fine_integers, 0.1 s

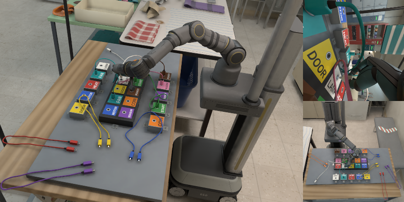R 584 185 92, 3 -69 -72, 98 -13 17, 3, tips 13 26 105, 17 46 106, 6 38 53. Base. Camera 345 1189 780, 6 -77 -63, -98 -15 9
58421,18469,9207,19075,15622,-5899,294,1264,2645,10456,1653,4641,10624,556,3759,5251,0,0,0

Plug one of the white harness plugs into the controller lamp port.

58420,18468,9050,19075,15621,-5909,0,1439,3879,10076,1639,3267,10082,552,3764,5299,2,8,2
